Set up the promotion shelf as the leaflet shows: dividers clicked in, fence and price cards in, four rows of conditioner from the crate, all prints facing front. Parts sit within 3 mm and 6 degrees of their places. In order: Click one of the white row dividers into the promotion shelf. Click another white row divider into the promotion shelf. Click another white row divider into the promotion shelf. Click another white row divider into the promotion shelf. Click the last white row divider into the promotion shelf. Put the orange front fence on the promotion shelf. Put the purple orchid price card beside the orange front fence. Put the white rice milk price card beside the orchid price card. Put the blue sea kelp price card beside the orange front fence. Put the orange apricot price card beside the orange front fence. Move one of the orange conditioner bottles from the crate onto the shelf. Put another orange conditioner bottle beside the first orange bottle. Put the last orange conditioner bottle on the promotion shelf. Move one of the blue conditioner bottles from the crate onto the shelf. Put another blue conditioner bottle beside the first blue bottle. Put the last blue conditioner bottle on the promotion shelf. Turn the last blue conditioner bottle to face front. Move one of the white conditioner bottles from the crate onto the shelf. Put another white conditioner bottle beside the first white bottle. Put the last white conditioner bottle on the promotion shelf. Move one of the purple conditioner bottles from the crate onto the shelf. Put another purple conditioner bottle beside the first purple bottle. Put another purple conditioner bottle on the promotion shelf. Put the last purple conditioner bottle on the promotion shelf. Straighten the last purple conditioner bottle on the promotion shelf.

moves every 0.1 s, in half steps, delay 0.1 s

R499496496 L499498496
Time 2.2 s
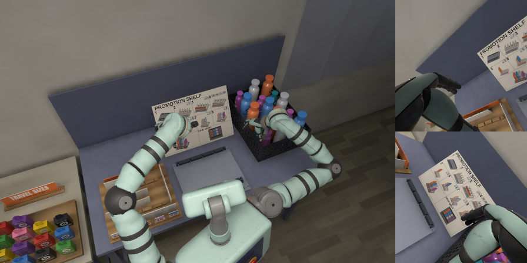C552 R561767455500600500435500576081t513490603i518589604m503590605e631756402 L468729421500600500565500424081t513510603i518411604m503410605e443698341

R499492496 L501492496
R501482496e503484499 L502482494e510482495
R501470496502500501500e505468497 L502468492502500501500e516464490
R502458494e506456496 L502456492e516454488
R502450492e504450499 L502452492e520454492
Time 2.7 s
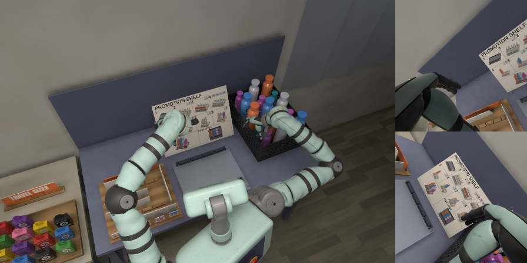C552 R561762455500600500435500576081t513490603i518589604m503590605e631752401 L468724421500600500565500424081t513510603i518411604m503410605e444693339

R502446494e501448503 L499446496e521454492
R499450497e501452503 L499450497e518458495
R498454499e502454501 L498456499e514460496
R498458499e503456499 L498460499e511460497
R499458497e503456499 L499458497e511458497
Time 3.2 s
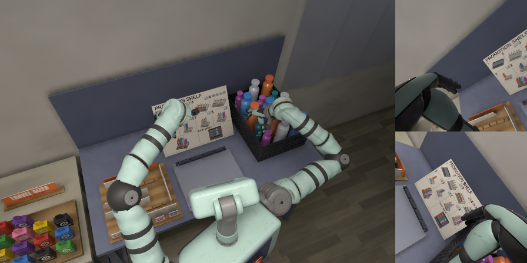C552 R561749455500600500435500576081t513490603i518589604m503590605e632738401 L469711421500600500565500424081t513510603i518411604m503410605e449681336

R499454496e503454499 L499456496e512458495
R499456496e503456499 L499460496e511460497
R499456497e503456499 L497458497e511462499
R499458497e503458499 L497458497e511462499
R499462497e503460499 L499462497e511464499
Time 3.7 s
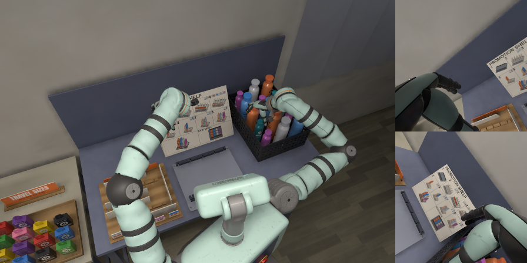C552 R561737455500600500435500576081t513490603i518589604m503590605e632725401 L468699421500600500565500424081t513510603i518411604m503410605e452669335

R499460497e502462501 L499464497e510464501
R499460497e501462503 L499462497e508464501
R499462497500500500500e502462501 L499462497e508462501
R499466497e502464501 L499466497500500500500e506462500
R499472497e503470499 L499474497e504466501
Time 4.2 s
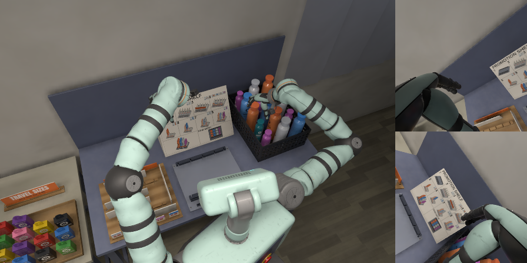C552 R561727455500600500435500576081t513490603i518589604m503590605e633714401 L468690421500600500565500424081t513510603i518411604m503410605e454658334

Le504480501
hold
hold
hold
L499494496
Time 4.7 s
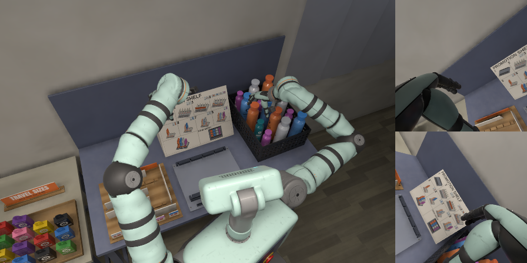C552 R561725455500600500435500576081t513490603i518589604m503590605e633710401 L468688421500600500565500424081t513510603i518411604m503410605e455654334

hold
B501497495
B504489482
B507479465
B510470451
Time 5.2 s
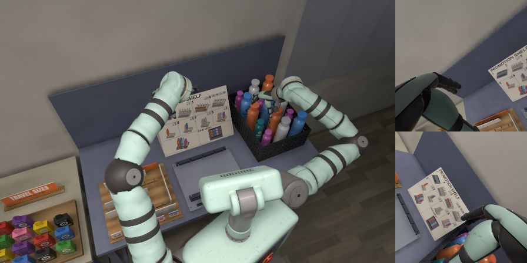C552 R567724455500600501438500578081t513490603i518589604m503590605e636710401 L473687425500600501562500422081t513510603i518411604m503410605e456654338

B512465441
B513462437
B512463439
B511467446
B509475458
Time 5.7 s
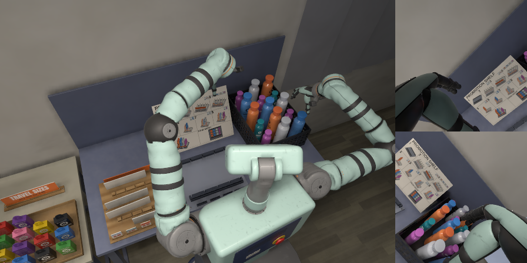C552 R610726463499600499457500590081t513490603i518589604m503590605e662710391 L512688454499600499543500410081t513510603i518411604m503410605e473654369

R488488486501500498500 B505485474
hold
hold
R493494496
hold
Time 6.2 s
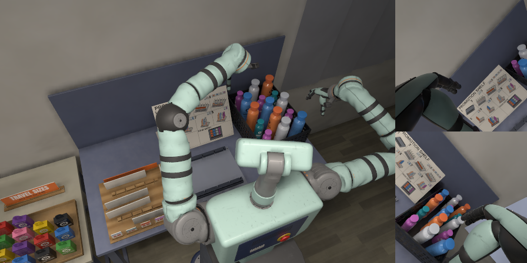C552 R620725460500600500463500593081t513490603i518589604m503590605e672709386 L522687457500600500537500407081t513510603i518411604m503410605e480653379

hold
hold
hold
hold
hold
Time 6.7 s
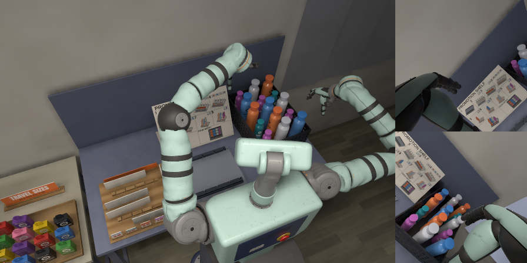C552 R622725461500600500463500593081t513490603i518589604m503590605e672710386 L523688459500600500537500407081t513510603i518411604m503410605e482654380

hold
hold
R498500499
R494504504497498501500e496502511
R485508508495496503500e496508520
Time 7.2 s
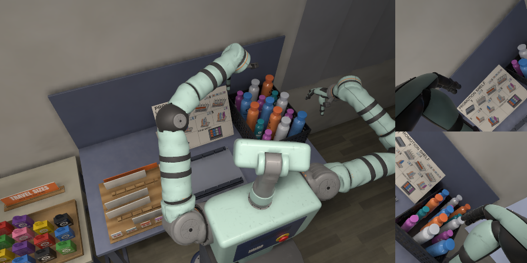C552 R620725461500600499463501593081t513490603i518589604m503590605e672710386 L522688458500600500537500407081t513510603i518411604m503410605e481654380

R475512511494494504500e495508523
R466514514492492504500e490500532
R463516516491490503500e488502536
R462516519491492501500e485500541
R462516521491492501500e482494543
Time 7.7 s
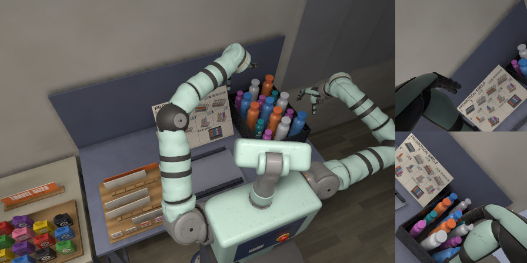C552 R613730465497600491456507589081t513490603i518589604m503590605e669710394 L522688458500600500537500407081t513510603i518411604m503410605e481653380

R466514521490492499500e480488542
R472508522490496497500e482482536
R480504523493498496500e481480534 L499498496
R489500522494500494500e480474529
R497498522494504494500e482470522
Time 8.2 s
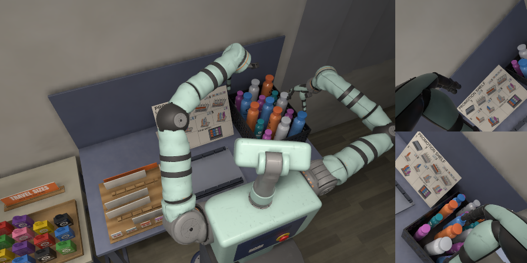C552 R605734472501598481452517586081t513490603i518589604m503590605e664705405 L522688458500600500537500407081t513510603i518411604m503410605e481653380

R508492521496508494500e485468514
R519488519497510495500e490470505
R528486517499512496500e492468499
R531486514499514497500e496472494
R533486509499514497500e499480491
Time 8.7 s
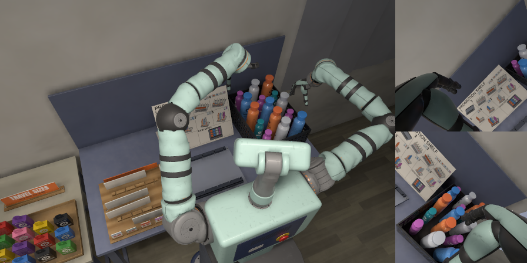C552 R609733478504597477460523589081t513490603i518589604m503590605e660696408 L522688458500600500537500407081t513510603i518411604m503410605e481653380

R532486506499512497500e499484491
R528488505500510500500e501488492
R523490501500508500500e501492492
R515494499500506500500e502494494
R507496498500504500500
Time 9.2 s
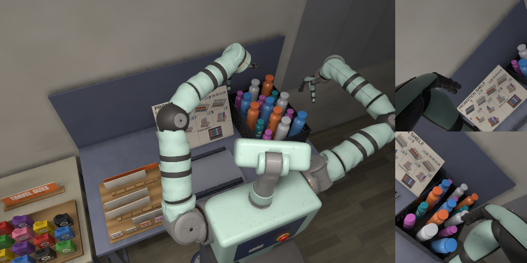C552 R618730480502597475470524592081t513490603i518589604m503590605e660691406 L522688458500600500537500407081t513510603i518411604m503410605e481653380

hold
hold
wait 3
R498492493
hold
hold
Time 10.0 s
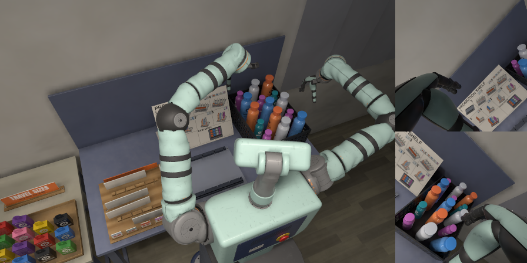C552 R619730480502597475471524593081t513490603i518589604m503590605e660691405 L522688458500600500537500407081t513510603i518411604m503410605e481653380

hold
hold
L503504497499500496500
L513516494495502488500
L523530493490502478500
L535542488486502466500e483524520
